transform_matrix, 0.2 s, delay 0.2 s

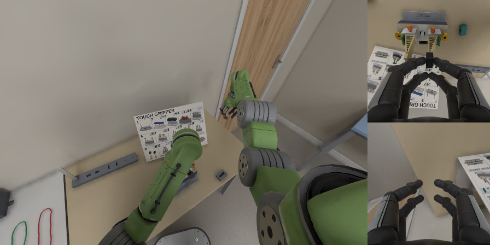R 663 -421 201, 0 0 -100, -1 100 0, 22, tips 18 -19 146, 18 19 147, -18 19 146, -18 -19 146. L 402 -38 249, 33 13 -94, -36 93 1, 11, tips 18 15 146, 18 -12 146, -18 -7 147, -18 7 147. Base. Camera 112 -19 815, 66 -14 -74, -21 -98 0
right matrix: -1.000 -0.007 0.003 0.663 -0.007 1.000 -0.004 -0.421 -0.003 -0.004 -1.000 0.201; gripper: 0.022; thumb: 0.018 -0.019 0.146; index: 0.018 0.019 0.147; middle: -0.018 0.019 0.146; ring: -0.018 -0.019 0.146
left matrix: -0.874 -0.360 0.326 0.402 -0.334 0.933 0.135 -0.038 -0.353 0.009 -0.936 0.249; gripper: 0.011; thumb: 0.018 0.015 0.146; index: 0.018 -0.012 0.146; middle: -0.018 -0.007 0.147; ring: -0.018 0.007 0.147
base: 0.000 0.000 0.000

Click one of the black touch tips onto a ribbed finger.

right matrix: -1.000 -0.007 0.004 0.663 -0.007 1.000 -0.004 -0.421 -0.004 -0.004 -1.000 0.201
left matrix: -0.874 -0.360 0.327 0.402 -0.334 0.933 0.135 -0.038 -0.354 0.009 -0.935 0.248; gripper: 0.027; thumb: 0.018 0.024 0.146; index: 0.018 -0.021 0.146; middle: -0.018 -0.019 0.146; ring: -0.018 0.020 0.146
